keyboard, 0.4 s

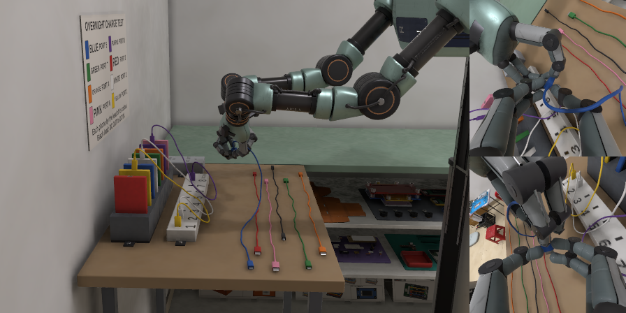R 9 396 1403, 6 70 -71, -90 34 26, 8, tips 0 -14 129, 12 13 131, -12 10 130. L -2 370 1384, -7 73 68, 62 57 -54, 9, tips 0 13 146, 12 -13 147, -12 -13 147. Base. Camera 1398, 0 27 96, 100 -1 0

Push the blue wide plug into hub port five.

R> x8 L> f2 w1 x9 thumb 0 -1 0 index 0 1 0 middle 0 7 0
